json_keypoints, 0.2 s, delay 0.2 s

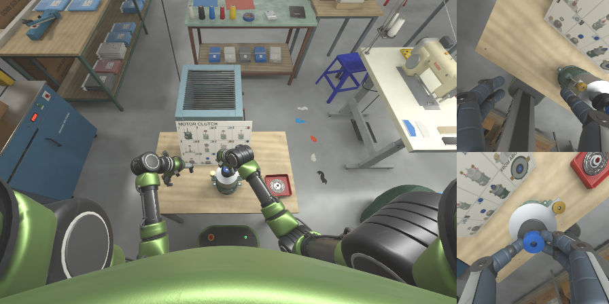R 429 10 989, -1 -1 -100, -62 -79 1, 23, tips 0 -21 145, 12 19 146, -12 19 146. L 378 220 1025, 0 0 -100, 51 -86 0, 89, tips 0 54 145, 12 -53 146, -12 -53 146. Base. Head 0 63. Camera 96 1 1824, 45 0 -89, 0 -100 0
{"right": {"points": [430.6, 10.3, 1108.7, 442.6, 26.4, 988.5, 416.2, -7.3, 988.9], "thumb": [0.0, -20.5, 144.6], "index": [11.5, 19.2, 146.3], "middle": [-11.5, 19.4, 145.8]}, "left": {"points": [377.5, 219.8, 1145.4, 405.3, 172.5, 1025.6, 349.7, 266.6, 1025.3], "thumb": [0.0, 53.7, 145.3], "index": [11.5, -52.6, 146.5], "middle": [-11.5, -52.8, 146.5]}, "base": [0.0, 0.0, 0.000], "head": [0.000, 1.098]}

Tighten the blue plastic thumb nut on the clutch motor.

{"right": {"points": [429.0, 9.7, 1109.2, 440.2, 19.2, 989.3, 419.4, 0.3, 989.1], "thumb": [0.0, -3.4, 137.6], "index": [11.5, 4.2, 141.3], "middle": [-11.5, 6.5, 141.8]}, "left": {"points": [377.2, 219.4, 1145.6, 405.1, 172.1, 1025.8, 349.4, 266.3, 1025.5], "thumb": [0.0, 54.0, 145.1], "index": [11.5, -52.4, 146.4], "middle": [-11.5, -52.6, 146.4]}, "base": [-0.2, -0.1, 0.000]}
